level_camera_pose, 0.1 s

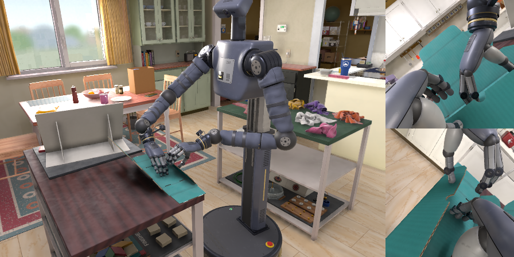R -175 634 1182, 1 100 -4, 62 -4 -79, 96, tips 15 -14 122, 21 104 125, 4 103 125, -13 105 122, -28 103 103. L -96 579 1130, -52 82 -23, 75 57 34, 46, tips 14 -18 124, 21 -79 126, 4 -79 125, -12 -80 122, -28 -82 109. Base. Camera 1468, -1 34 94, 100 2 0
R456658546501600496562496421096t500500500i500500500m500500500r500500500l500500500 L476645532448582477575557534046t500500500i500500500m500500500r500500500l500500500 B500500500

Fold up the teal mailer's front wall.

R457662547503600497562495422087t503507501m502497501l500500499 L475646532448582477575557534041t502496500m500501500
